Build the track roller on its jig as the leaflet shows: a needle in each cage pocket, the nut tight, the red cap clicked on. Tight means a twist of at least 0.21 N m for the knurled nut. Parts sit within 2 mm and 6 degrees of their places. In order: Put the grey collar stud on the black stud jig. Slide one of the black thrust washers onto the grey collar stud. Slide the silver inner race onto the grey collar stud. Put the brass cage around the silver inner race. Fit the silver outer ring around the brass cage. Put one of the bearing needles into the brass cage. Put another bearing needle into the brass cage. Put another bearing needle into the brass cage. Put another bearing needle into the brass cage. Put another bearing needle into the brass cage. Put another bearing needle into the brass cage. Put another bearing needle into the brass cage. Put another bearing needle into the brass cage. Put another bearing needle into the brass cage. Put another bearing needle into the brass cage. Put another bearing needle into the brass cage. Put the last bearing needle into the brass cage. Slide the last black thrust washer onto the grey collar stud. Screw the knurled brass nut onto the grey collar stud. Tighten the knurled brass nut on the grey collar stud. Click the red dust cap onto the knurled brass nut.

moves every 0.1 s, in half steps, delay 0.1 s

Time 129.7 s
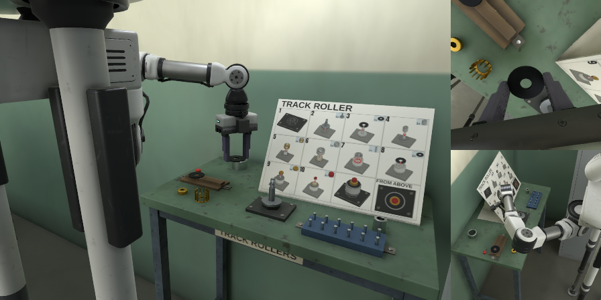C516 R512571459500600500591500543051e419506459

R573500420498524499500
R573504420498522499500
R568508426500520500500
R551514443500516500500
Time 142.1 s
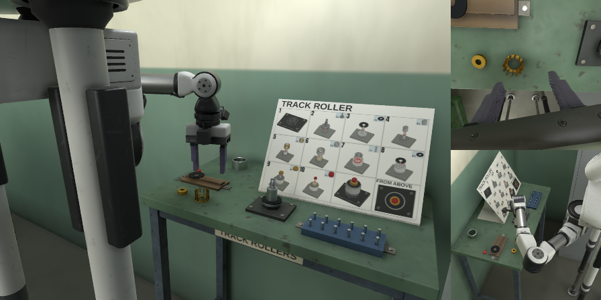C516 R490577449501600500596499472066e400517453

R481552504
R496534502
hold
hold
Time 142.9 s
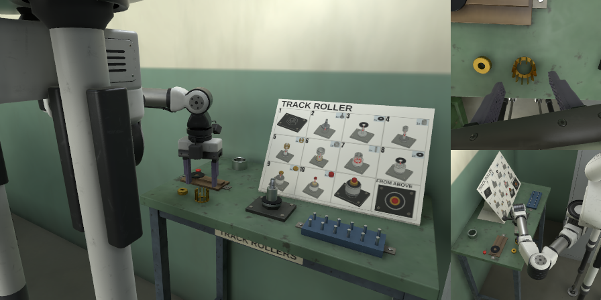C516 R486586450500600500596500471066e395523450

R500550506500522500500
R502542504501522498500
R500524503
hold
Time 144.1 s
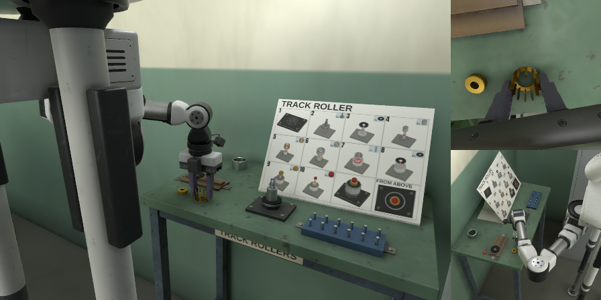C516 R486596451500600500590500457040e395528451

hold
R500472500
R500440500
R501414498
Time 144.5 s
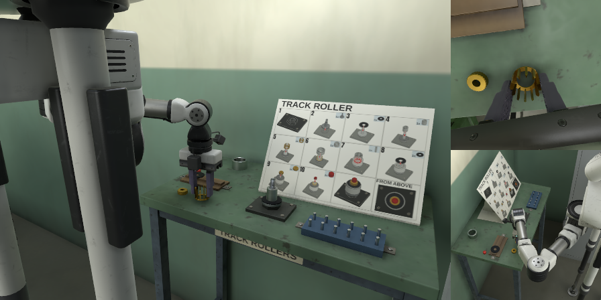C516 R486592451501600500590499457040e394528450

R508404496
R532408490499502502500
R560420482
R587448474
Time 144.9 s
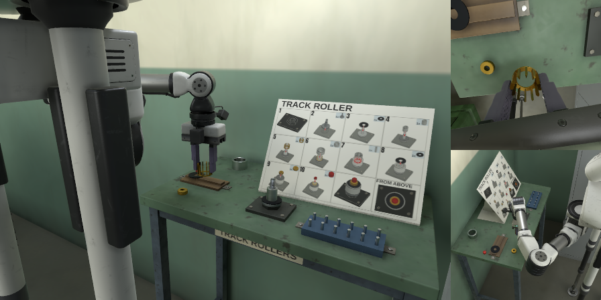C516 R490574450500600500590500457040e397518450

R605474468500502500500
R613492465
R613498465
R612502466501502498500
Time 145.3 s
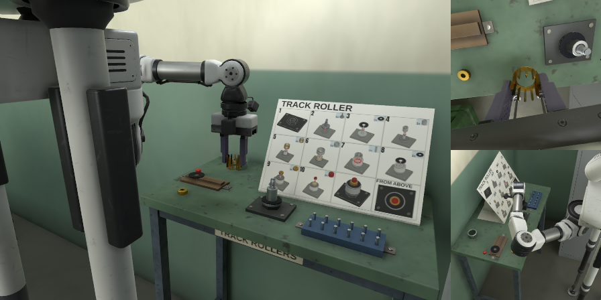C516 R508569444499600500590500456040e419511461

R608506468
R587518474498502499500
R561528481498502499500
R531540492
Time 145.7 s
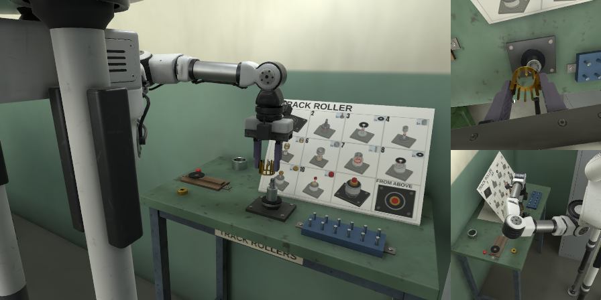C516 R531571437499600500589500455040e443509466

R510544498
R500532500
hold
hold
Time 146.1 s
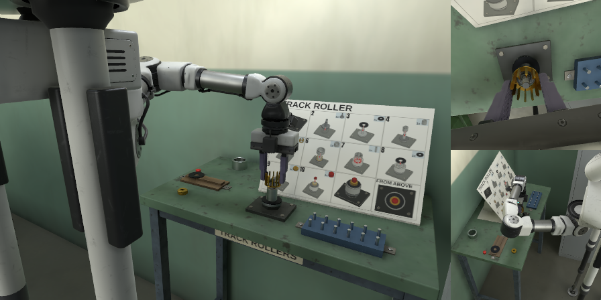C516 R533578436500600500589500454040e448512467

hold
R498506499
R497514497
R498518496
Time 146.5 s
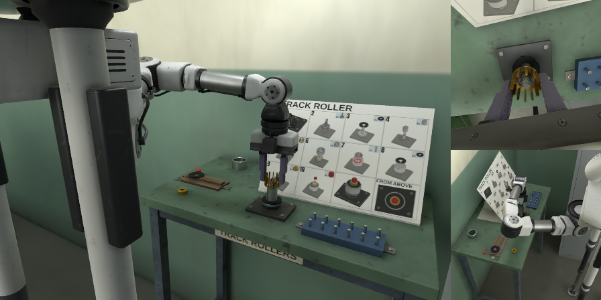C516 R533579436500600500589500454040e447513467

R500520497
R500526500
R500532500
R500532500
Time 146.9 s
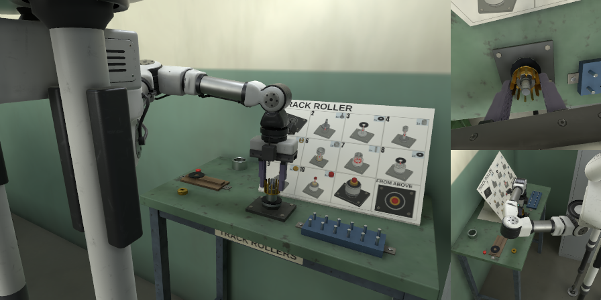C516 R533584435500600500589500454040e448515468

R500526500
R498516499
R500506500500500500513
hold
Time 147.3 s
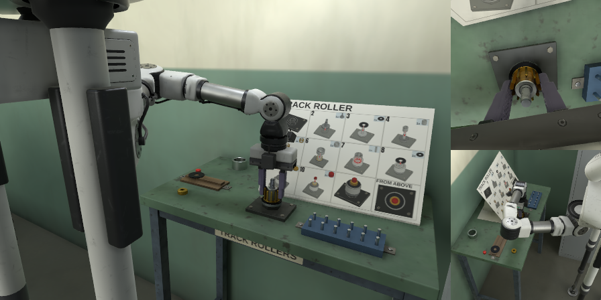C516 R533588435500600500589500454040e448517468

R500500500
hold
hold
hold
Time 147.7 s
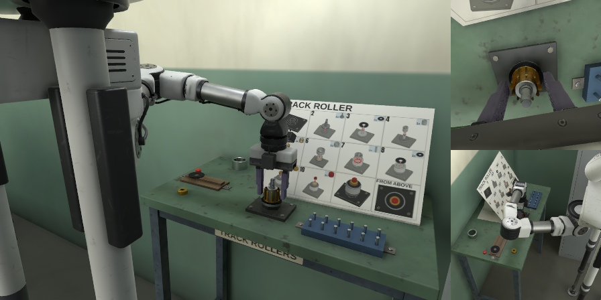C516 R533588435500600500589500454053e448517468

hold
hold
R500472500
R500446500500500500529
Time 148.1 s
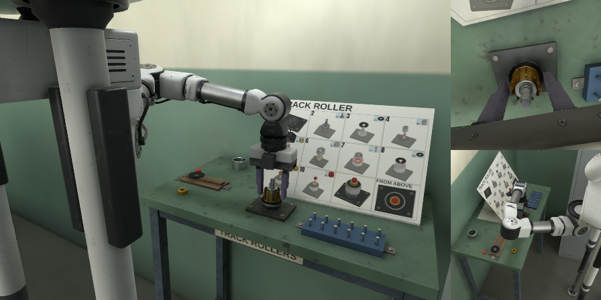C516 R533588435500600500589500454053e449517468

R499432502
R495438506
R483454530
R468472554500498500500
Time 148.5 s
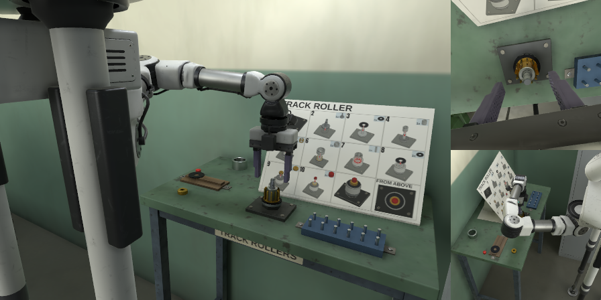C516 R532575436500600500589500454074e447512467

R453488578
R444496591500496500500e425506489
R443500601502496501500e428502486
R448500602502496501500e439508488
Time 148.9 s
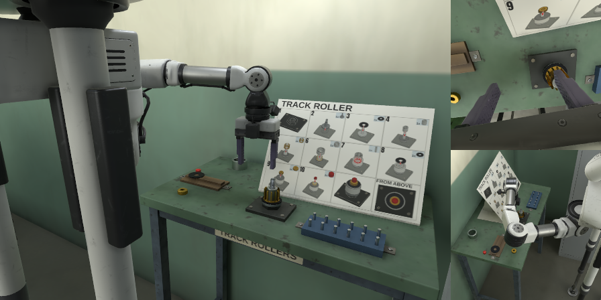C516 R523573453500600499590500456082e434512465

R454500605502496501500
R461502608500496500500
R471502612500496500500
R483502614502496501500
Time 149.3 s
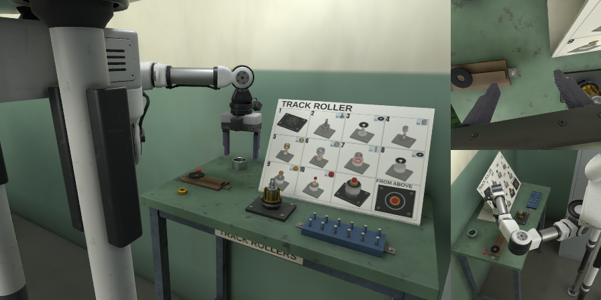C516 R514573475500600499591499458082e424514463

R496500614502496501500
R504502613502496501500
R511506614502496501500
R514512611503496500500
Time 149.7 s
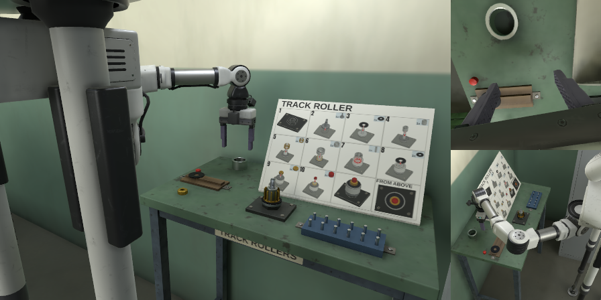C516 R513573498500600499592500461082e427517465

R516530599501496498500
R514548583
R510560553502498501500
R506556524
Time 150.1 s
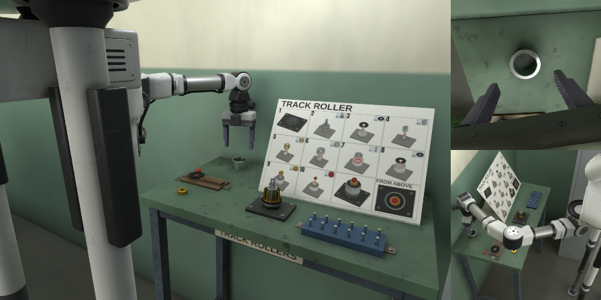C516 R516580517500600499593499463082e438522468

R503536505
R503514500501500498500
hold
hold
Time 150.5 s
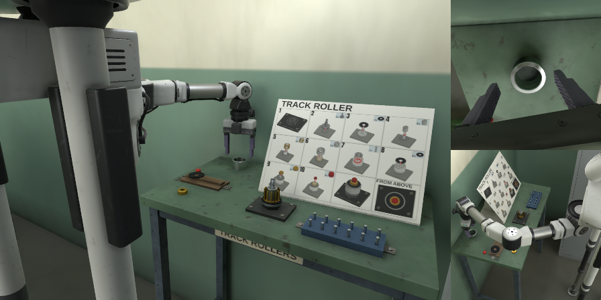C516 R516586519500600500593500463082e440526469

R503518497
R502536494
R502544494
R501538496
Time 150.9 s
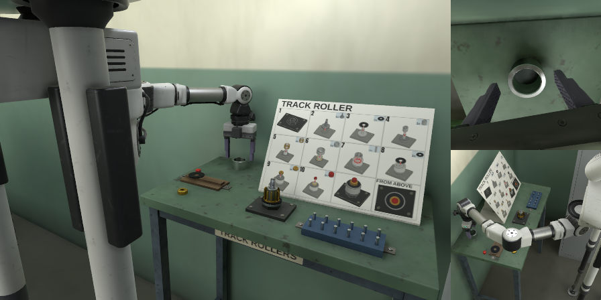C516 R517591518500600500593500463082e440528469

R501524498
R500508500
hold
R500498500500500500463
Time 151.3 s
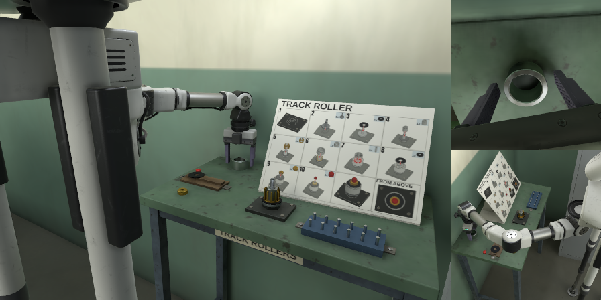C516 R517595518500600500593500463082e439530469

R500500500
hold
hold
hold
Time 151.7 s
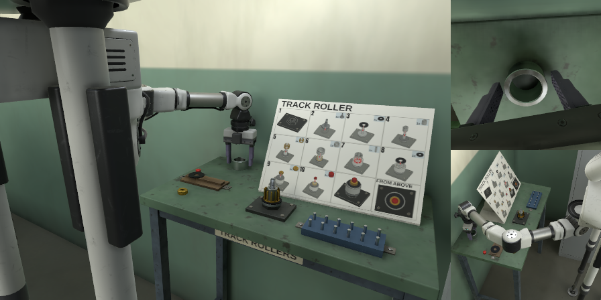C516 R517595518500600500593500464066e439530469

hold
hold
hold
R500472500
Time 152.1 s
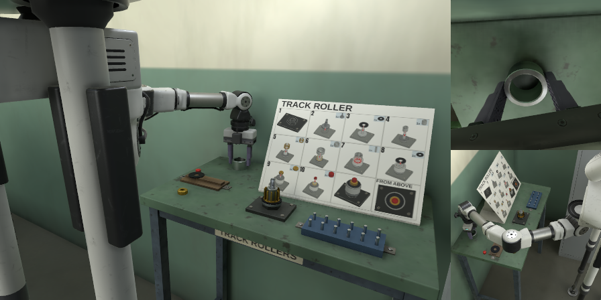C516 R517595518500600500593500464057e439530469

R500442500
R500412497500496500500
R501400490500492500500
R501402467500486500500
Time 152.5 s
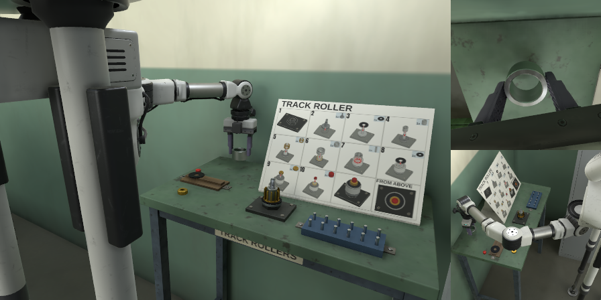C516 R517582517500600500594500465057e439525469

R501416440500480500500
R501442412500474500500
R504468393500472500500
R507488383498470499500
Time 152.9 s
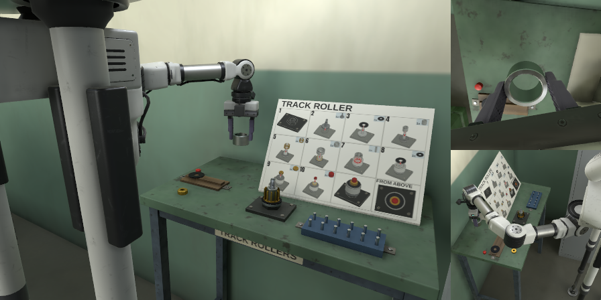C516 R517568504500600501598500480057e435516467

R510496383498466499500
R514498384498464499500
R520500383498464499500
R524500384498464499500
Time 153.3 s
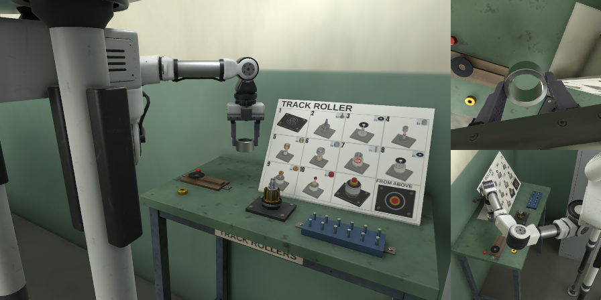C516 R519567483500600501600500500057e429511464

R530500384498464499500
R536498386497464500500e536496507
R542498389497466500500e546502510
R543502393498468499500e557494506
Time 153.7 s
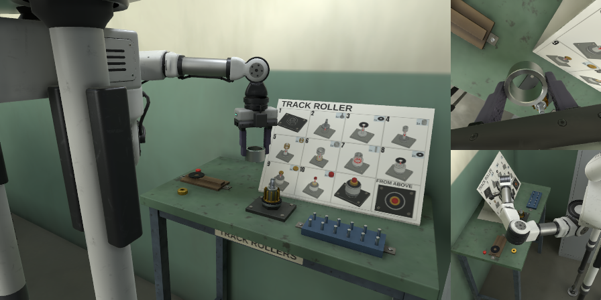C516 R525567457500600500596500528057e432507464

R542506397500472500500e560484503
R533516418500474500500e553506508
R522526446498478499500e541532514
R510540472498486499500
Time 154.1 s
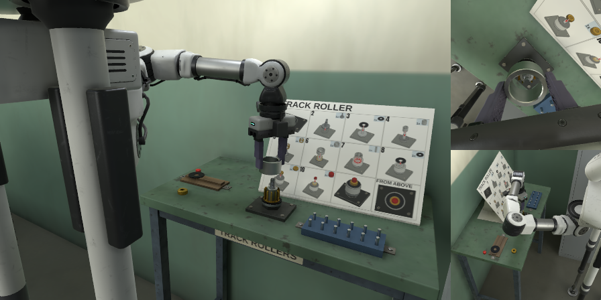C516 R532570438500600501588500547057e444506465

R503544490
R500530497
R500510500
hold
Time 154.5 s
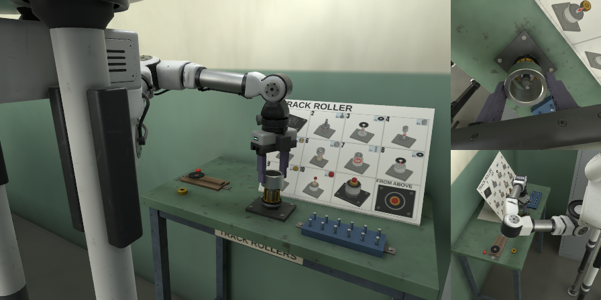C516 R533577435500600500586500550057e447512467

hold
hold
R500506500
R501512498
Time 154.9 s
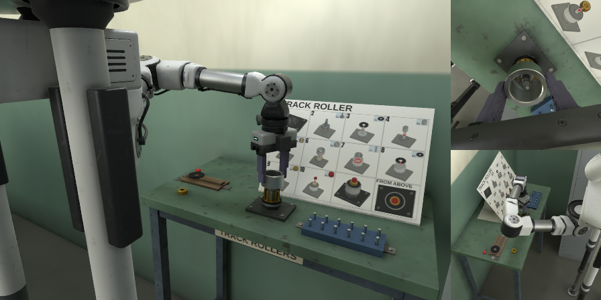C516 R533577436500600500586500550057e447512467

R501516498
R500518500
R500524500
R501530498
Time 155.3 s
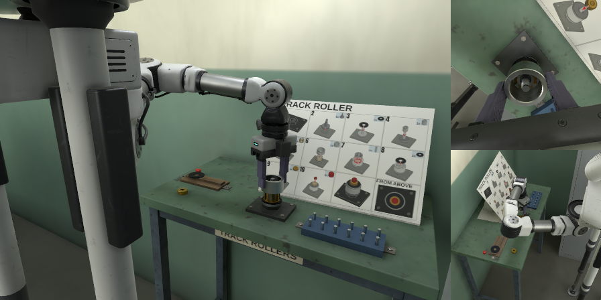C516 R533580436500600500586500550057e448513467

R500530497
R498524499
R498512499
R500506500500498500512
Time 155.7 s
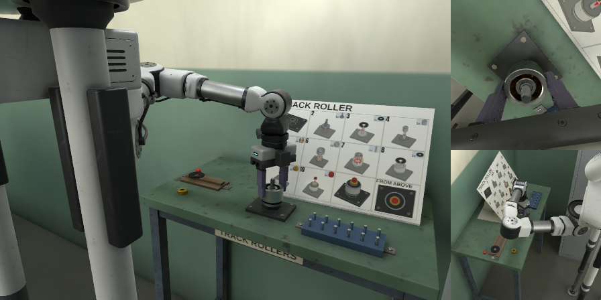C516 R533587435500600500586500550057e449516468

hold
hold
hold
hold
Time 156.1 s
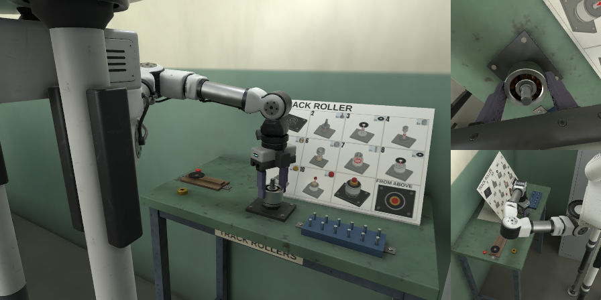C516 R533587435500600500586500551057e449516468

hold
hold
hold
R500476500
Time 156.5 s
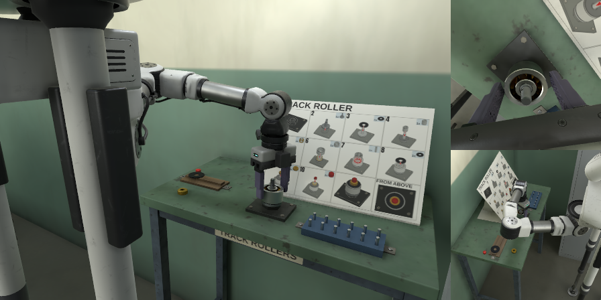C516 R533587435500600500586500551069e449516468

R500450500500500500460
R500438500500498500460
R504442495500492500460
R520458483498474499460
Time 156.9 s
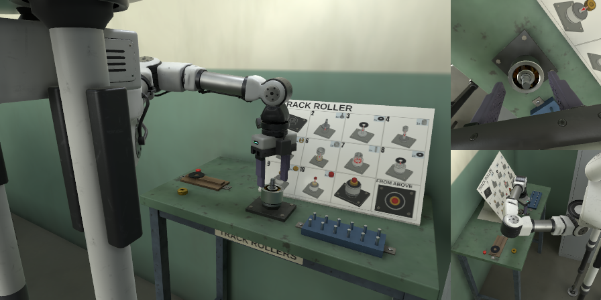C516 R533578435500600501585500552058e448513467

R538474467500456500464
R554488451499440502500
R563496444499430502500e586494491
R566506440498424499500e587512493
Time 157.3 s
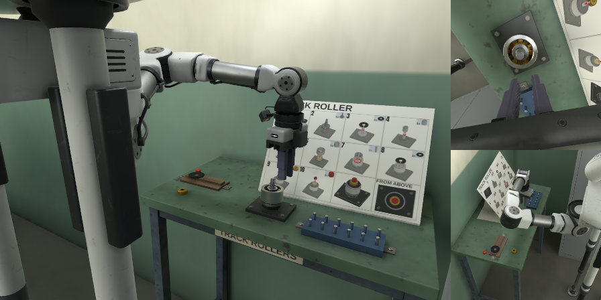C516 R541573428500600500563500577015e456507465

R566518443498422499500e586510488
R557538451498426499500e573504485
R543554461500434500500e563508485
R525560477500450500500
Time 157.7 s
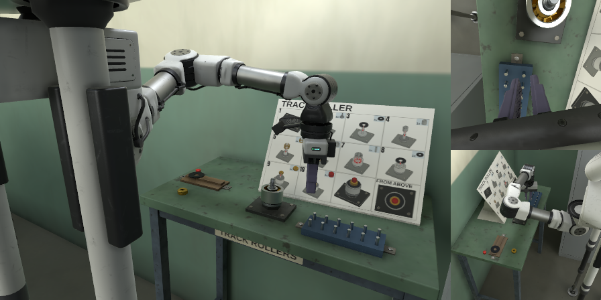C516 R554578417500600500516500599015e474508463

R511552491501468498500
R501532498500484497500
hold
hold
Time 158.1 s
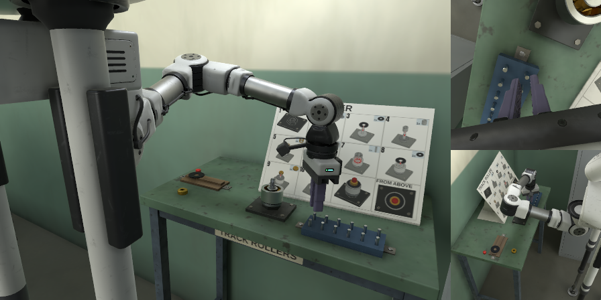C516 R556587415500600500495500600015e480511461

R500500500
R500502500
R502516501
R502530504
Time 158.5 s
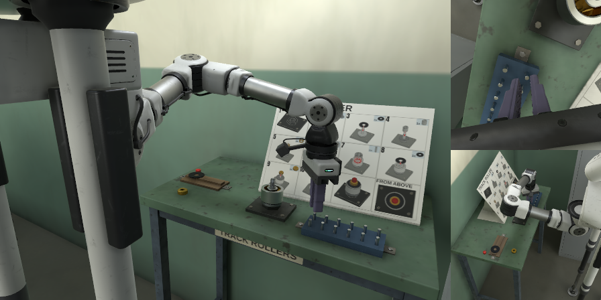C516 R556587415500600500495500600015e479511462

R500526503
R500510500
hold
R500500500500500500485
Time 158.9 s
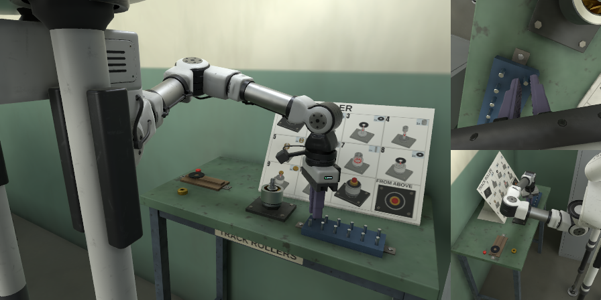C516 R556591415500600500495500600015e480513462

hold
hold
hold
hold
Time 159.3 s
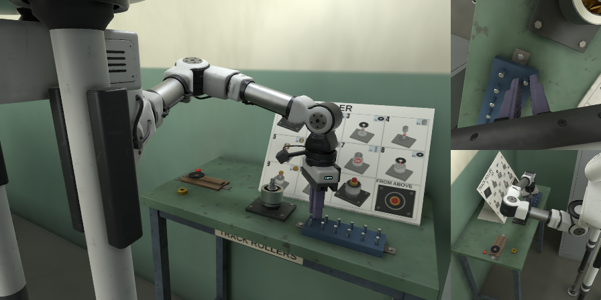C516 R556591415500600500495500600007e480513462

hold
hold
hold
R500474500
